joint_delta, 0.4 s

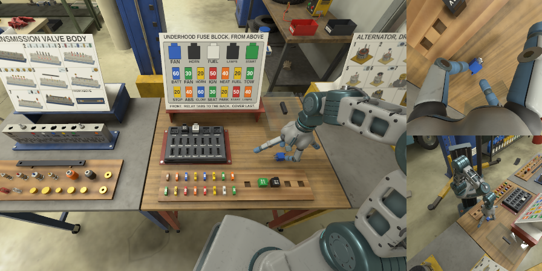R joints 38 -70 13 114 0 52 -1, 483 80 66, 0 0 -100, 84 55 0, 41, tips 0 -30 158, 124 0 138, 0 30 157, -124 0 138. Torso joints 576. Base. Head 29 54. Camera 4 198 678, 51 28 -81, 48 -88 0

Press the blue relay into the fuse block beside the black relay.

R535461563501500436505499t500500500i500500500m500500500r500500500 T502 B500500500
